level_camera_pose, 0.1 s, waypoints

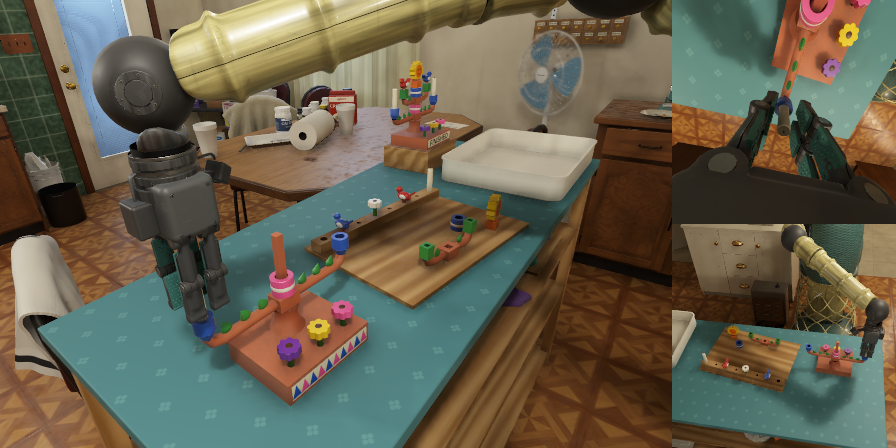R -175 276 399, 0 100 1, 74 0 -67, 27. Camera 436, -2 44 90, 100 5 0
R456569350500600501574500433027

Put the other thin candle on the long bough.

R456565350501600501574500433027
